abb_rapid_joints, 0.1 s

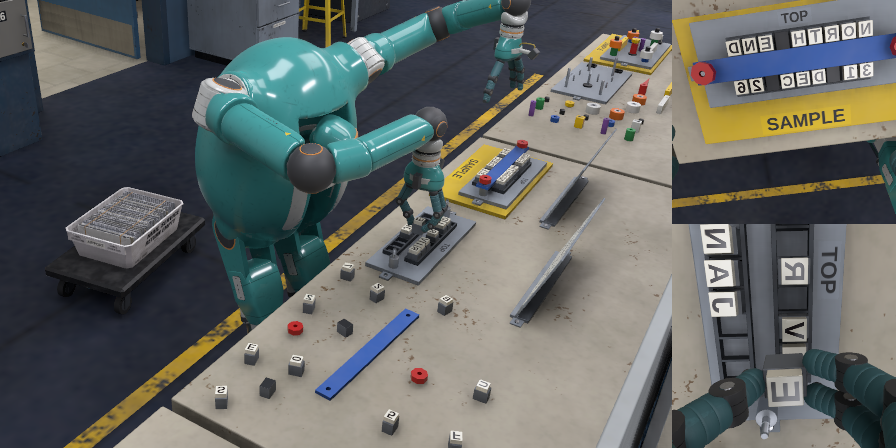R joints 94 31 -67 98 87 -95 72, 413 19 99, 1 0 -100, 97 24 1, 21, tips 0 -19 145, 12 19 146, -12 20 146. L joints -25 93 62 106 -76 114 -73, 276 517 248, 1 0 -100, 3 -100 0, 126, tips 0 75 145, 12 -74 147, -12 -74 147. Torso joints 471. Base. Camera 1284 -1199 954, -58 63 -51, 72 70 4
T_ROB_R: MoveAbsJ [93.9,31.0,-66.7,98.3,87.0,-95.4,71.8], vmax, fine, tool0;
T_ROB_R: g_MoveTo 21.4;
T_ROB_R: Set_thumb [0.0,-19.0,145.2];
T_ROB_R: Set_index [11.5,19.4,146.4];
T_ROB_R: Set_middle [-11.5,19.5,146.4];
T_ROB_L: MoveAbsJ [-24.8,93.4,62.0,106.4,-76.1,113.6,-72.6], vmax, fine, tool0;
T_ROB_L: g_MoveTo 126.1;
T_ROB_L: Set_thumb [0.0,75.1,145.4];
T_ROB_L: Set_index [11.5,-74.1,146.5];
T_ROB_L: Set_middle [-11.5,-74.1,146.5];
Set_torso [470.8];
Set_base [0.0,0.0,0.0];

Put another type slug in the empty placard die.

T_ROB_R: MoveAbsJ [95.7,25.4,-68.9,93.8,85.9,-93.3,74.4], vmax, fine, tool0;
T_ROB_R: g_MoveTo 6.6;
T_ROB_R: Set_thumb [0.0,-9.7,142.0];
T_ROB_R: Set_index [11.5,13.2,144.2];
T_ROB_R: Set_middle [-11.5,12.9,143.9];
T_ROB_L: MoveAbsJ [-24.6,93.3,62.4,106.5,-76.0,113.9,-72.4], vmax, fine, tool0;
Set_torso [469.9];
Set_base [0.1,-0.1,0.0];
